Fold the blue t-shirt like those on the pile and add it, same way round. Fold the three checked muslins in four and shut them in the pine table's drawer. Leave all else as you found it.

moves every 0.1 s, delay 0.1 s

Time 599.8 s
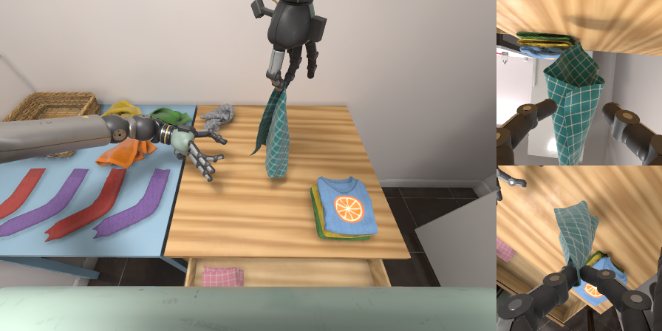C555 R521563353500600500567500574000t500490646i523584643m500508648r477578645e568479289 L480622357595531492508500600044t500532645i523397629m500471647r477398629e380557298 E500554

L510495484503488498500m500505500
L510494484503488498500t500494500m500505500
L511495484503488498500t500494500m500505500e489502485
R502500499 L511495486503488497500t500497499m500505499r500501501
L511495486503488497500t500493498i500503502m500510497r500504504
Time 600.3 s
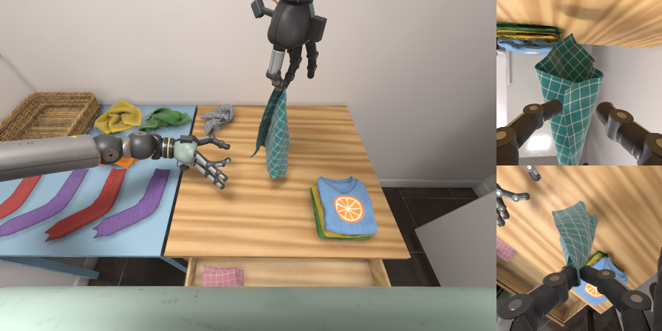C555 R521563353500600500567500574000t500490646i523584643m500508648r477578645e568479289 L485619350595527514487495599030t500525645i523397629m500477647r477398629e372558289 E500554

L511495485503488498500t500499500i500500499m500501500r500499500
L511494485503488498500t500497499i500500499m500504499r500501501
L511495486503488498500t500501501i500498498m500497502r500499499
L512498492504488498500m500498501r500498498
L514501499505488499500i500498498
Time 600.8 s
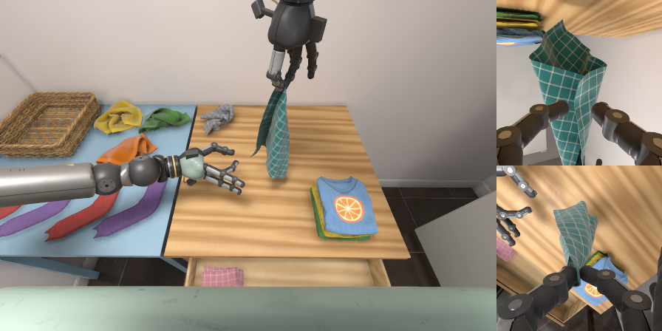C555 R521563353500600500567500574000t500490646i523584643m500508648r477578645e568479289 L490617344590521537464491593021t500521644i523402633m500483646r477400631e369563283 E500554

L515502503505489499500
L515501503505489499500
L515501502505488499500i500497498
L513501502504489500500e516520513
L509501501503493500500i500496497e511512510
